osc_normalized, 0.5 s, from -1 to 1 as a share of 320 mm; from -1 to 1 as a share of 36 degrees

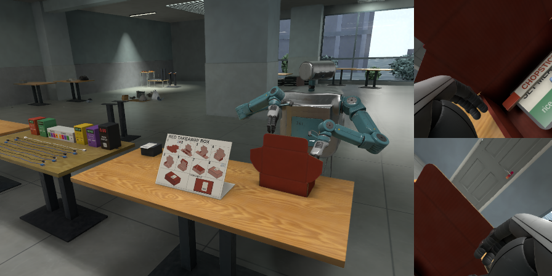R 554 -76 1053, 13 1 -99, 98 13 13, 25, tips 15 27 124, 21 67 125, 4 67 125. L 527 152 877, -3 0 -100, -100 5 3, 59, tips 16 -9 125, 21 -84 126, 4 -83 125. Base. Camera 1921 441 1451, -78 -55 -29, -56 82 -3

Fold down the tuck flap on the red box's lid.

[0.243, 0.135, 0.099, 0.008, -0.027, -0.157, 0.46, 0.000, 0.000, 0.000, 0.000, 0.000, 0.000, 0.000, 0.000, 0.000, 0.020, -0.013, -0.103, 0.005, 0.006, 0.050, -0.19, 0.000, 0.003, 0.000, 0.000, 0.000, 0.000, 0.000, -0.002, -0.001, 0.000, 0.000, 0.000]
